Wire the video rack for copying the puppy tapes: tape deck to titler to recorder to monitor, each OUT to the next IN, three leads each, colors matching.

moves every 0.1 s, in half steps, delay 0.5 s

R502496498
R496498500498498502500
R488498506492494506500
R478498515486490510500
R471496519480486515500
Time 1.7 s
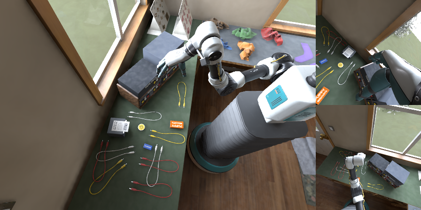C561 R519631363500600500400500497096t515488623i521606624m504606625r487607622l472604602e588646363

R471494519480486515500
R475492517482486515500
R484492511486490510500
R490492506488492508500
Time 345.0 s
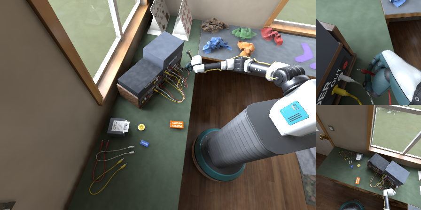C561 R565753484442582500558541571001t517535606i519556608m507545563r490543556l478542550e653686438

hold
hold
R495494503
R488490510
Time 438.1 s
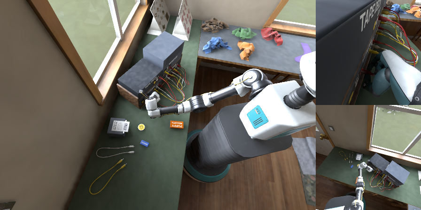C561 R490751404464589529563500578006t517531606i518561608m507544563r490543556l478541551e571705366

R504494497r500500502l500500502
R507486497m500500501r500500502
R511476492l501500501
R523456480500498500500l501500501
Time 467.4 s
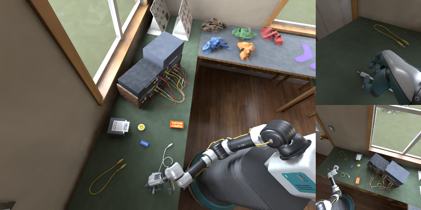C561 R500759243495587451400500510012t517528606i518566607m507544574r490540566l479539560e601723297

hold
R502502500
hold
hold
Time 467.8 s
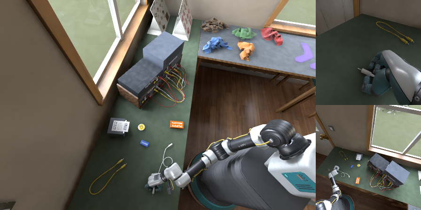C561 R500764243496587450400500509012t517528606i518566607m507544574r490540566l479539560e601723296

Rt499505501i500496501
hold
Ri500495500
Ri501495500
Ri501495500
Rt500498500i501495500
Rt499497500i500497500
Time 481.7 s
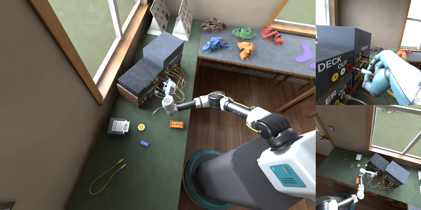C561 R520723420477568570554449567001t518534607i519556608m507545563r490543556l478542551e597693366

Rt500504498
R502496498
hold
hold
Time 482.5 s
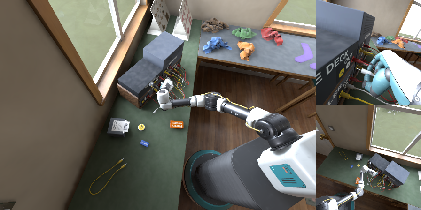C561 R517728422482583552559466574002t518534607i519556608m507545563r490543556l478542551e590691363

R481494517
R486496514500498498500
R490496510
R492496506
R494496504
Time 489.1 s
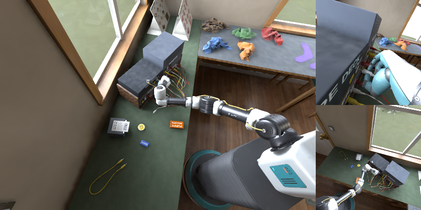C561 R512728428484585550556466576001t519534606i519556607m507545563r490543556l478542551e582691357

R508498494
R510496492i501490495
R512496492
R510496490t501506497i500493496
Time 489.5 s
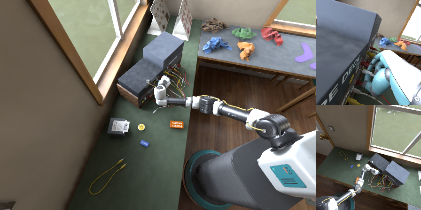C561 R512728428484585550556466576001t518534606i519556608m507545563r490543556l478542551e581691357

Rt500504498i500495497
hold
Rm500500501
Ri501495498
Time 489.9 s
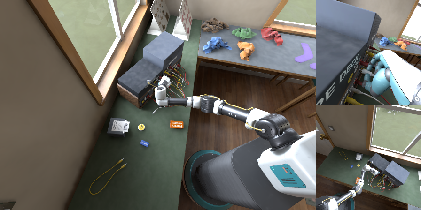C561 R512728427484585550556466576001t519534606i520556608m507545562r490543556l478542551e583691358

hold
hold
hold
R504494498
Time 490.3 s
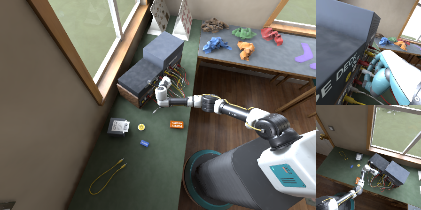C561 R513729427484585550556466576001t518534606i519556608m507545562r490543556l478542551e585691360

hold
hold
hold
R494494500500496500500
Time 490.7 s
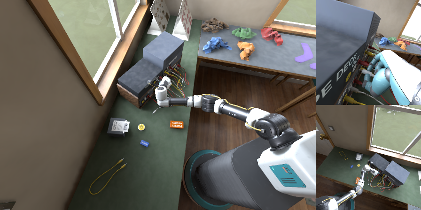C561 R513728427484585550556466576001t518534606i519556608m507545563r490543556l478542551e585691360

R488492502
R486492504500496500500
R492494502
R496496500
hold
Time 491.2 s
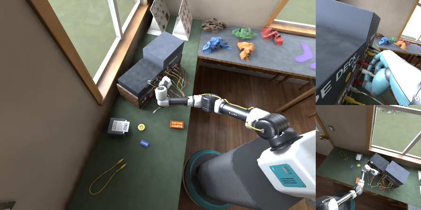C561 R513728427484585550556466576001t518534606i519556609m507545563r490543556l478542551e585691360

hold
hold
R508496496
R512496492
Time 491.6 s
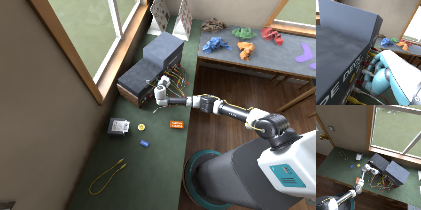C561 R511728428483585549554466577001t518534606i519556609m507545563r490543556l478542551e582691358

R514496490
R512496490
hold
R506494496
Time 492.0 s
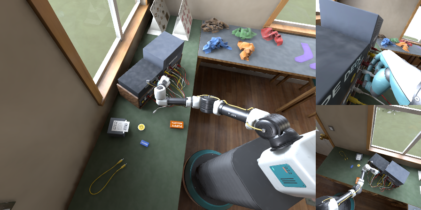C561 R511728428483585550554466577001t518534606i519556609m507545563r490543556l478542551e582691358

hold
hold
hold
R496492498502502502500
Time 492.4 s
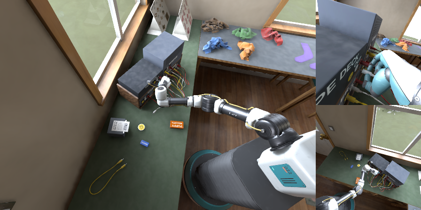C561 R512728426483585550554466577001t518534606i519556609m507545563r490543556l478542551e585691360

R490488498
R486488500502502502500
R490492502
hold
Rt500505498i501494497
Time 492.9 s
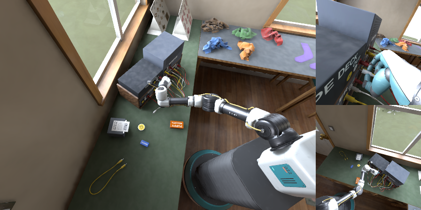C561 R513728426483585550554466577001t518534606i519556609m507545563r490543556l478542551e586690361

Rt500506497i501493496
Rt501507497i502492496
Rt502508496i502491495m500500499
Rt502509496
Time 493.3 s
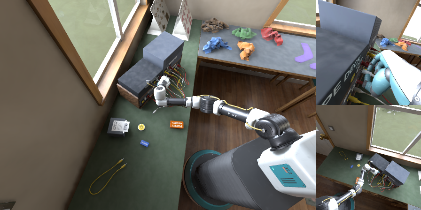C561 R510727427483585551555466576001t518534606i519556609m507545563r490543556l478542551e582691358

R502494496t502510495i501490494
R508494494
R512496492
R514496492t501508497i502493496
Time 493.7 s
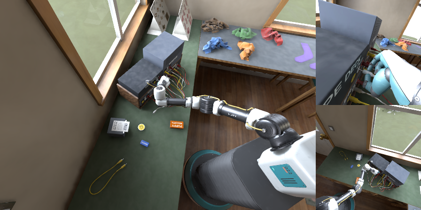C561 R510727427482584551555466576001t517534606i519556609m507545563r490543556l478542551e582691357

R510496492t501505498i501495497
R506494494
Rm500500501
hold
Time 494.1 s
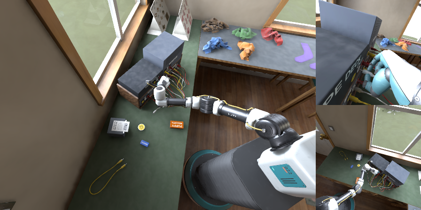C561 R510727426482584551555466576001t518534606i518556609m507545562r490543556l478542551e582691358

hold
R504496498
hold
R502498500
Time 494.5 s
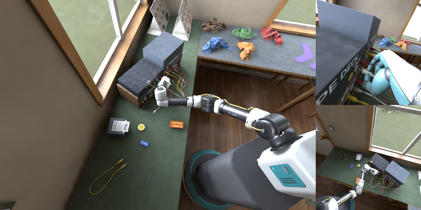C561 R512727425482584551555466576001t518534607i519556609m507545562r490543556l478542551e585691360

R500502506498496500500
R496504510
R494502510
R494498504500498500500
R498496500
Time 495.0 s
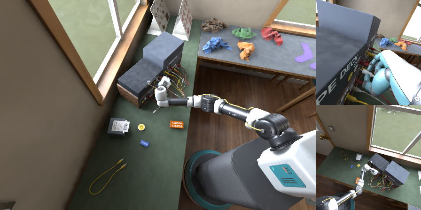C561 R512727425482584551555466576001t518534607i518556609m507545563r490543556l478542551e585691360

hold
hold
hold
R500494500
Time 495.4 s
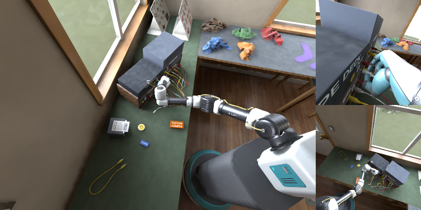C561 R510728427482585549554467577001t518534607i519556609m507545563r490543556l478542551e583691359

R498492502
R498490500t500506497
R498490500t501507497i501494497
Rt501508496i501493496
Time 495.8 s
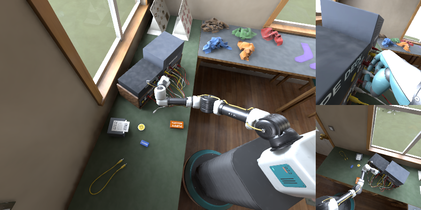C561 R510728427481585550553466578001t518534607i519556608m507545563r490543556l478542551e583691358

Rt502509496i502492496
Rt502510495i502491495m500500499
Ri502490494
Rt502510495
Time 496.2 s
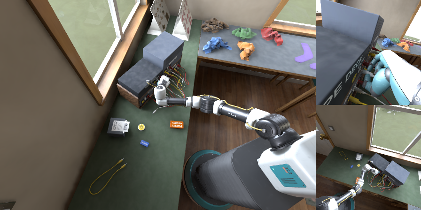C561 R510727428482585550553466578001t518534607i519556608m507545563r490543556l478542551e582691358

R498494500t503517491i503484490m500500501r500500501
R494494500500502500500t505525483i506477482l500499501
R490492502t506528479i507474478
R486492504502502502500t506529478i507474477r500500499l500500499
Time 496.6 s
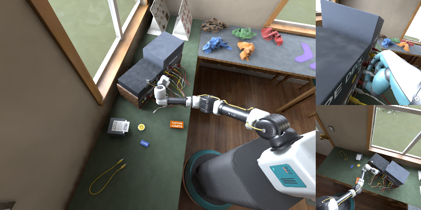C561 R510727428482585550553466578001t517534607i519556609m507545563r490543556l478542551e582690358

R488492504502502502500m500500499
R486492504502502502500t506528479i507473476
R484490506502502502500
R482490505502502502500
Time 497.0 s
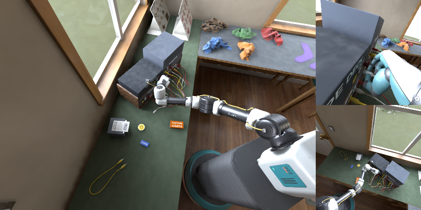C561 R509727428482585549554466577000t517535607i518556609m507545563r490543557l478541552e581690357

R482492505
R484492504
Rt507527480
hold
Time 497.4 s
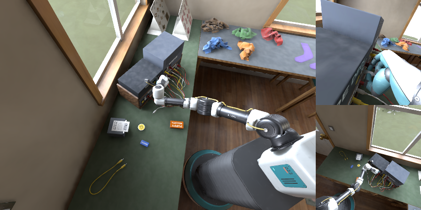C561 R508727429483585550555466576000t516536606i518557609m507545563r490543556l478542551e577690354

hold
R496492502
R500492500500494500500
R506492498500492500500
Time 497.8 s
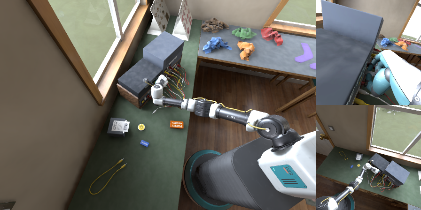C561 R507727430483584551557466575000t515537606i518557609m507545563r490543556l478542551e572688350

R510492496498492498500
hold
hold
R506492494
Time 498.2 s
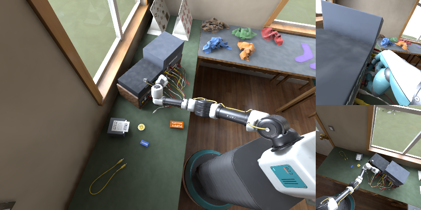C561 R507727430483584551557466575000t515537606i518557609m507545563r490543556l478542551e573688350

hold
hold
hold
R506494496
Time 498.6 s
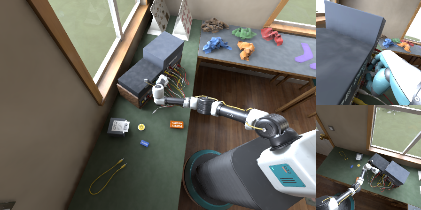C561 R507727429482585550553466578000t516537606i518557609m507545563r490543556l478542551e578690355

hold
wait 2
Rt503518488i504481487
Rt501503498i501496498
Rt500498500i500502500
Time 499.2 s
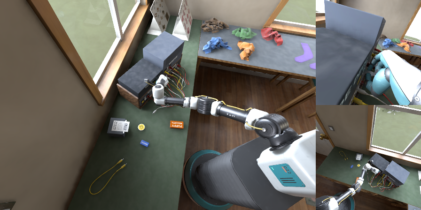C561 R507727429482585549553466578000t516537606i518557609m507545563r490543556l478542551e578690355

Rt500496500i499504500
Rt500493500i499509499m500500502r500499501l500499501
Rt500491500i499509499m500499506r500499502
Rt500495500i499505499m500498507r500498506l500499504
Rt501499500i500501499m499499507r500499504l501499503
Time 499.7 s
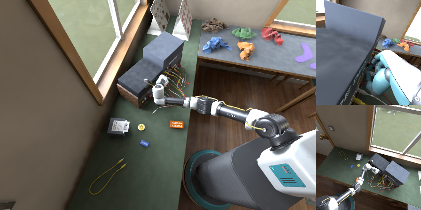C561 R507727429482585550553466578000t517536607i519557610m507545563r490543556l478542551e578690355

Rm499500506r500497504l501499506
Rr500498503
R504494498r500499503l500499504
R504492496l500500502
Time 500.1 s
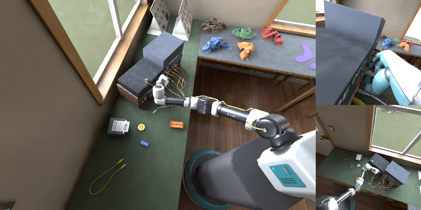C561 R508727429482585550553466578012t517528607i517566608m507544566r490542557l478541552e579690355

R506486492r500500502
R508476486r500501502
R519462479502504500500m500500501
R537444463504510496500
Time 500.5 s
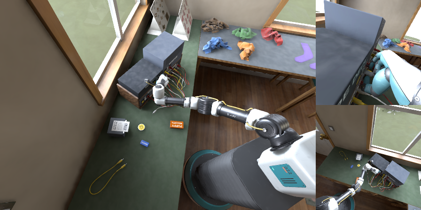C561 R507727429482585549553466578012t517528607i518566608m506543573r490539563l479539558e579690355

R546448439504514496500
R531478413500508500500
R511518394494498504500
R501546390486486508500
